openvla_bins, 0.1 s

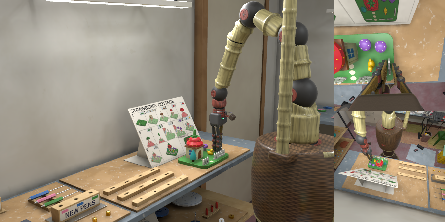R 259 181 1915, 1 98 22, 63 -17 76, 16. Base. Camera 645, -1 -98 -21

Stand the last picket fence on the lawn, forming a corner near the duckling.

128 125 128 128 128 128 31 128 128 128
